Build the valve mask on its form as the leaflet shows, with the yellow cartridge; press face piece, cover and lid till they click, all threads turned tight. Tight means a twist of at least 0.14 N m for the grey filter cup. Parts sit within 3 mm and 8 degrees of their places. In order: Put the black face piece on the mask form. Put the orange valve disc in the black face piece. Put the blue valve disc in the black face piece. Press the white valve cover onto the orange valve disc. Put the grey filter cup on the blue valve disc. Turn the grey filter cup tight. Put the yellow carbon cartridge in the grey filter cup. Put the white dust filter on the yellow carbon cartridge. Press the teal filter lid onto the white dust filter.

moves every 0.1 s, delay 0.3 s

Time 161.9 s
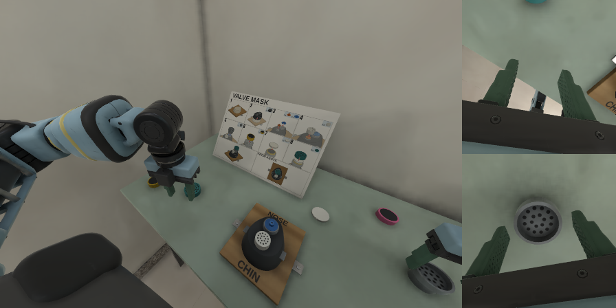C536 R613602276500600500590500456077e634543203 L469588316500600501597500476049e393545310

hold
hold
hold
R501500500500500500460
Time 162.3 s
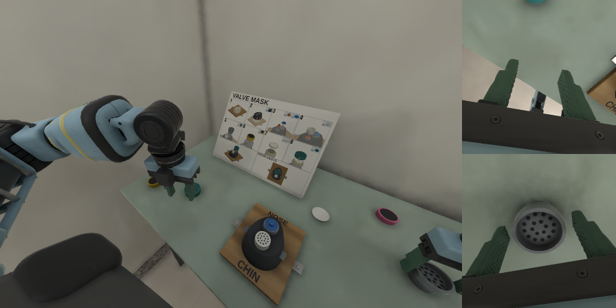C536 R613606277499600500590500456077e634545204 L469588316500600501597500476049e393545310

R501500500500500500460
R500500500500500500460
R500500500500500500490
R500496500500500500490
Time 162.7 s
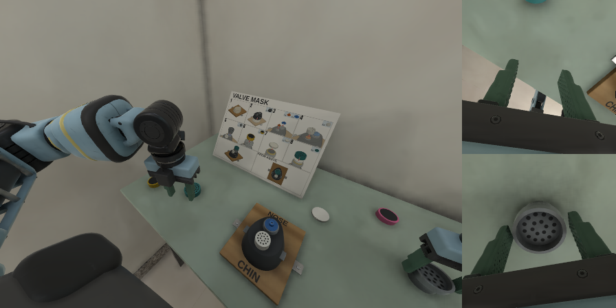C536 R613606277500600500590500456061e634545204 L469588316500600501597500476049e393545310

R500490500500500500490
R493483502500499500500
R481479505500497500500
R467477510500494500500
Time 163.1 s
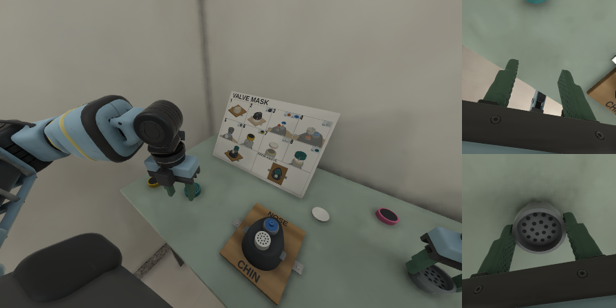C536 R613605277500600500590500456058e634545203 L469588316500600501597500476049e393545310

R457476512500492500500e492486525
R452476514500492500500e489484530
R451477514500491500500e487486533
R450480515500490500500e483488535
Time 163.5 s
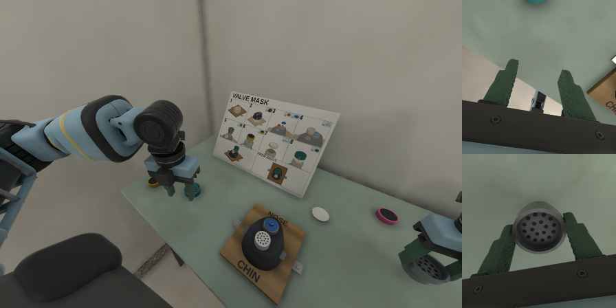C536 R603596279500600500592500461058e633542207 L469588316500600501597500476049e393545310

R449481515500490500500e480487536
R448484514500490500500
R448485515500490501500
R448488515500490501500
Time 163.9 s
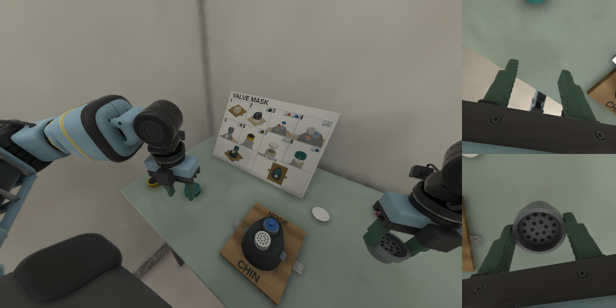C536 R581586285500600500597500474058e627535221 L469588316500600501597500476049e393545310

R447490515500490501500
R446494515500490500500e465493535
R446498515500491500500e462492533
R450503514501492500500
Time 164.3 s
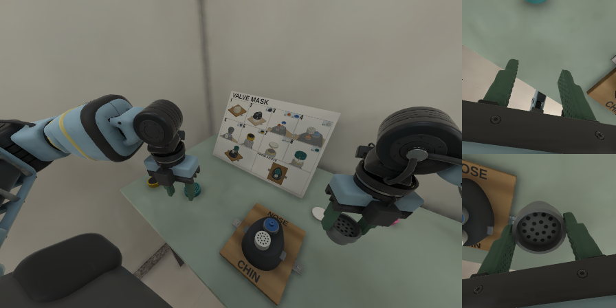C536 R559580291500600500599500489058e616531237 L469588316500600501597500476049e393545310

R457508512501493500500
R466510509500495501500
R477510507500497501500
R487508504501498500500
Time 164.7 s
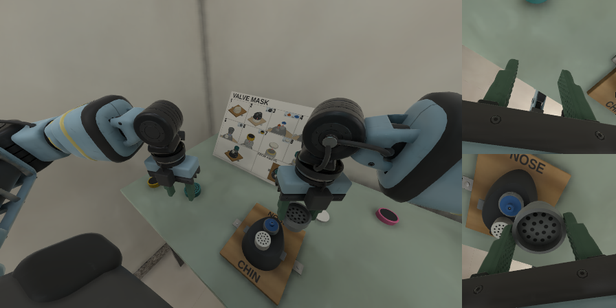C536 R537580297501600500600499502058e600529251 L469588316500600501597500476049e393545310

hold
hold
hold
R500500500
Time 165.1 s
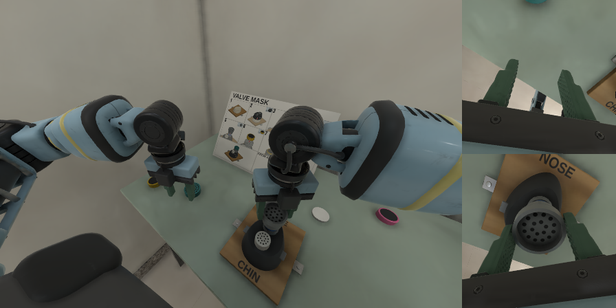C536 R528584300500600500600500507058e591531257 L469588316500600501597500476049e393545310

R500502500500500500508
R501506500
R502509500
R502510500
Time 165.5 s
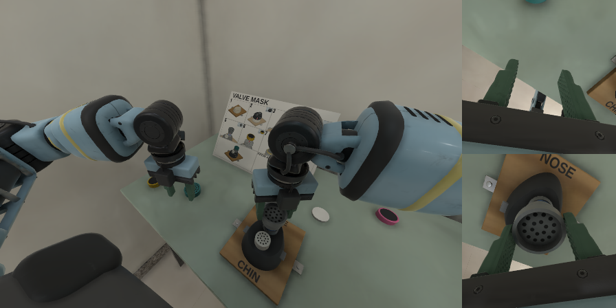C536 R528584300500600500600500507058e591531257 L469588316500600501597500476049e393545310

R501510500500500500508
R500508500
R499506500
R499504500
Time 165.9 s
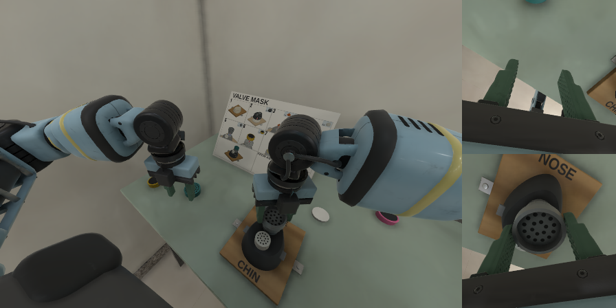C536 R529588300500600500600500507059e592533257 L469588316500600501597500476049e393545310

R500503500
hold
hold
R500501500500512500490
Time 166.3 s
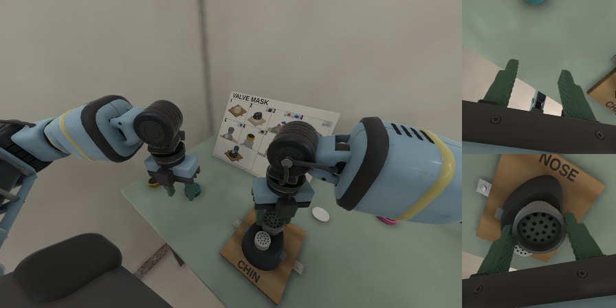C536 R529590300500600500600500507059e592535257 L469588316500600501597500476049e393545310

R500500500500527500500
R500500500500541500500e500495500
R500500500500551500500
R500500500500555500500e499492499
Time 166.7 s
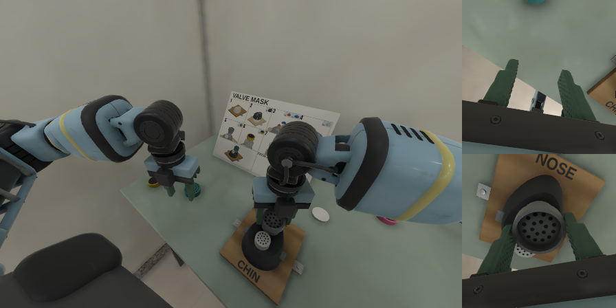C536 R529590300500600500600500494058e592535257 L469588316500600501597500476049e393545310

R500500500500555500500
R500500500500555500500
R500500500500556500500
R500500500500556499500e499490498
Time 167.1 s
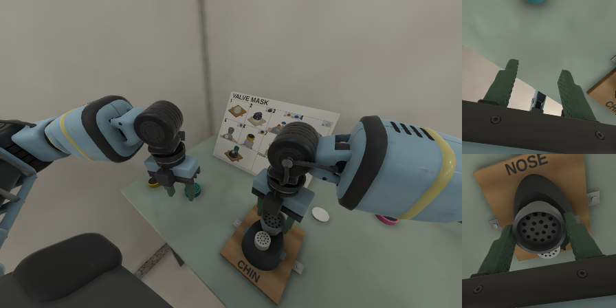C536 R529591300500600500570500428058e592533257 L469588316500600501597500476049e393545310

R500500500500556499500
R500500501500556499500
R500500501500556499500
R500500501500556499500e496489499
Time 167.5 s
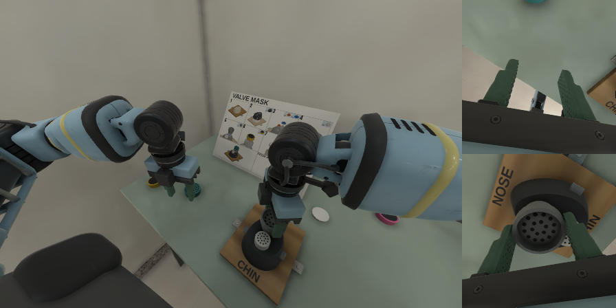C536 R529590300500600500494500400058e591529257 L469588316500600501597500476049e393545310

R500500501500556499500
R500500501500556499500
R500500501500555499500
R501500501500555499500e494487499
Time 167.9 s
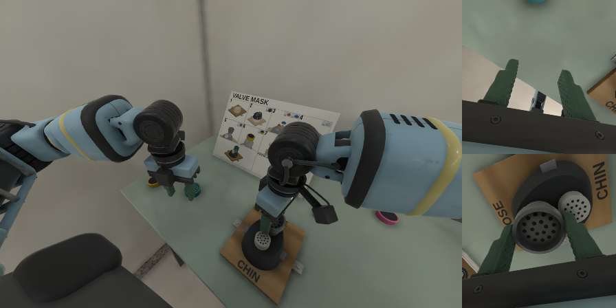C536 R528590300499600500422500437058e590526256 L469588316500600501597500476049e393545310

R501500501500556499500
R501500502500556499500
R501500502500556499500
R501500502500556499500
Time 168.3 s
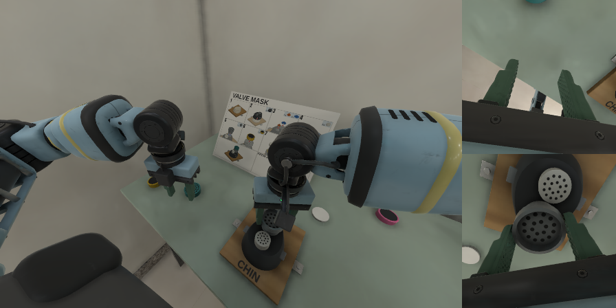C536 R528591300499600500401499514058e589522255 L469588316500600501597500476049e393545310

R501500501500556499500e491485498
R502500501500556499500
R502500501499554499500
R502500501499543499500
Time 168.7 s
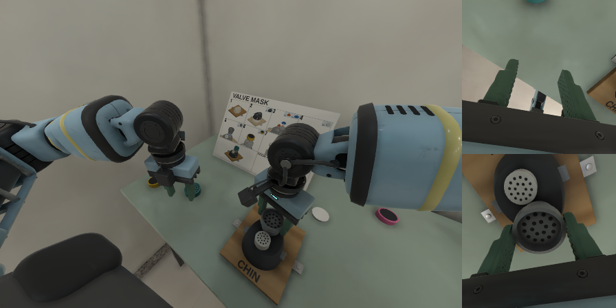C536 R528591300499600500443499582058e587517255 L469588316500600501597500476049e393545310

R502500501499530499500
R502500501499516499500
hold
R502500501499501499500
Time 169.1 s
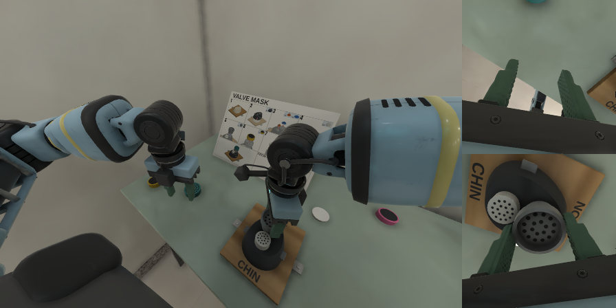C536 R528591300499600500510500600058e584511254 L469588316500600501597500476049e393545310

hold
hold
R500500500500500500500
hold
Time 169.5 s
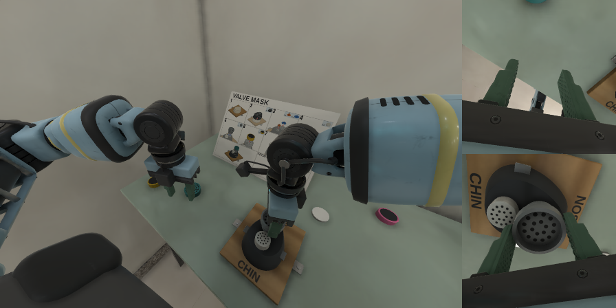C536 R528591300499600501520500598058e583510253 L469588316500600501597500476049e393545310

hold
hold
R500500500500500500510
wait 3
R500500500500499500500
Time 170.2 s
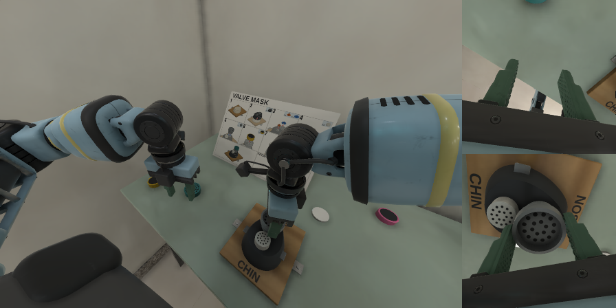C536 R528591300499600501520499598059e583510253 L469588316500600501597500476049e393545310

R501500500499490499500
R502500501499478499500
R501500501499464500500
R501500500500453500500
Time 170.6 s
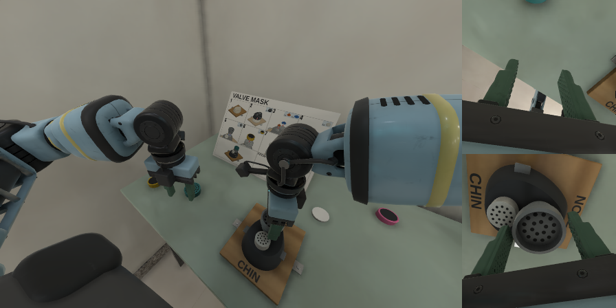C536 R528591300500600501518499598068e583510253 L469588316500600501597500476049e393545310

R500500500500448500500
R499500500500447500500
R500501500500447500500
R500501500500447500500
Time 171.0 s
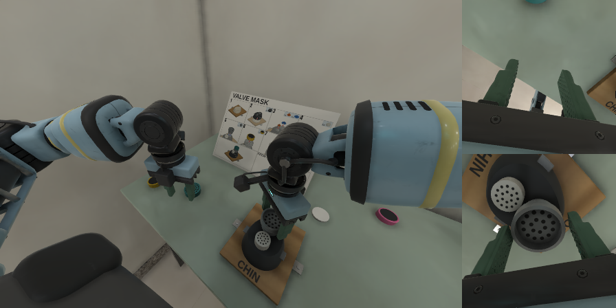C536 R529591300500600500461500592068e586514254 L469588316500600501597500476049e393545310

R500500500499447500500e504508501
R500500500499447500500
R499500500500447501500
R500500500500447501500
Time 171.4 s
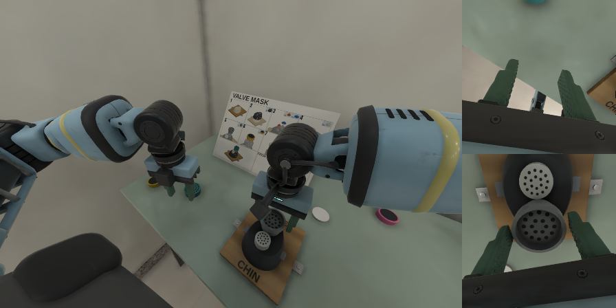C536 R529591300500600500407500537068e588520255 L469588316500600501597500476049e393545310

R500500500500447500500
R500500500500447500500
R500500500500447500500e501506501
R500500500500447500500
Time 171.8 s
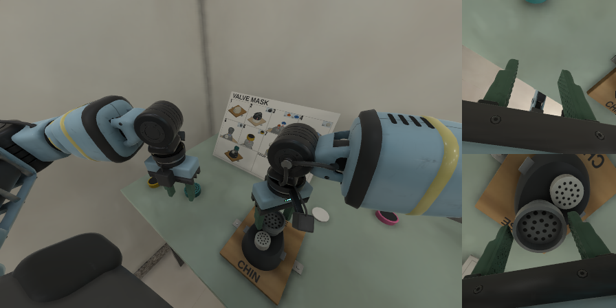C536 R529591300500600500408500461068e590524256 L469588316500600501597500476049e393545310

R500500500500447500500
R500500500500447500500
R500500499499447500500
R500500500499447500500e500504501
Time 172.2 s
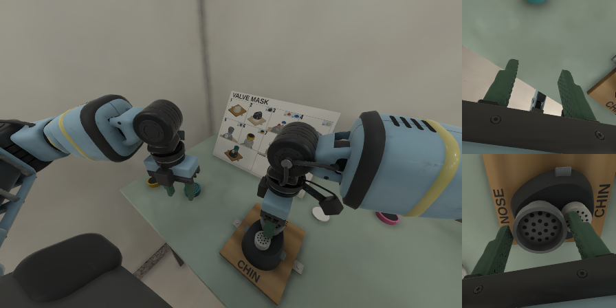C536 R529590300500600500463500407068e591527256 L469588316500600501597500476049e393545310

R500500500500456500500
R499501500500469501500
R500501500500483500500
R500500500500494500500
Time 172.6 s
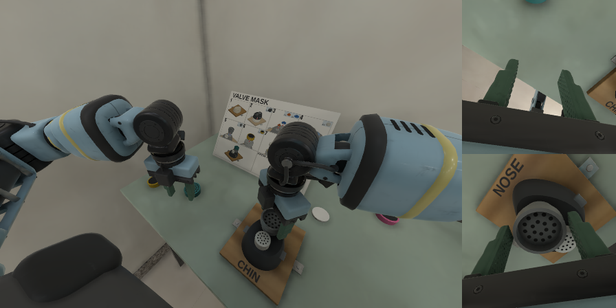C536 R529591300500600500539500408068e591531257 L469588316500600501597500476049e393545310

hold
hold
R500500500500500500460
R500500500500500500460
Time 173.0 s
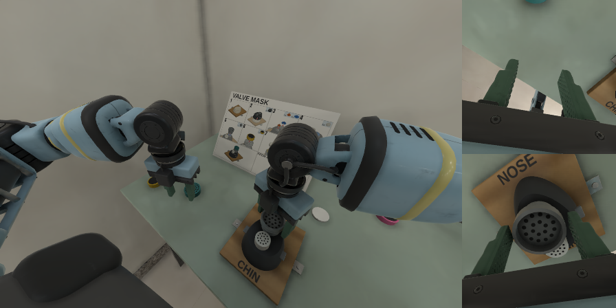C536 R529591300500600500558500418068e592532257 L469588316500600501597500476049e393545310

R500500500500500500460
R500500500500500500490
R500500500500501500490
R500500500500510500490
